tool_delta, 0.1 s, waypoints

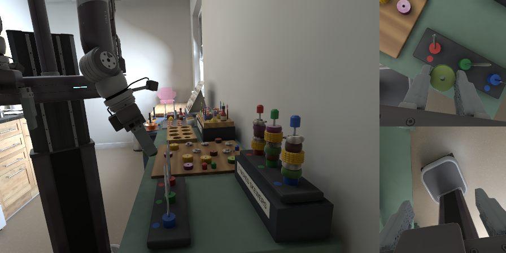R -424 86 451, 0 100 0, -94 0 -34, 94. L -114 166 502, 37 91 15, 37 1 -93, 37. Base. Camera 317, -1 23 97, 100 4 0

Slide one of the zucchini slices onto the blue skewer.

R500499500500500500500 L500629460502499499496 B500500500
